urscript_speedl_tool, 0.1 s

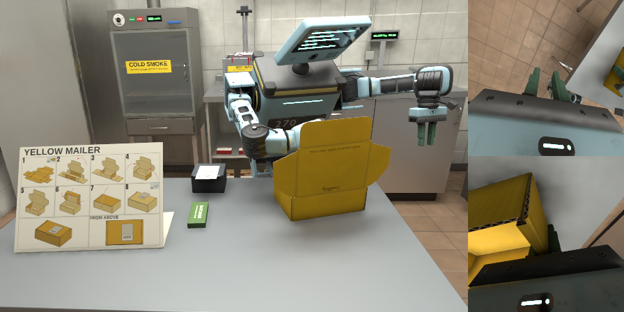R 384 554 1017, 7 94 -34, 98 0 21, 9. L 658 412 1100, 2 99 -17, -98 -1 -18, 24. Base. Camera 583, -1 37 93, 100 4 0

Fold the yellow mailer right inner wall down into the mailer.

speedl(in_tool([0.000, 0.000, 0.000, 0.00, 0.00, 0.00]), a=5) # right
rq_move(255) # right
speedl(in_tool([0.000, 0.000, 0.000, 0.00, 0.00, 0.00]), a=5) # left
rq_move(198) # left
set_base([0.000, 0.000, 0.00])
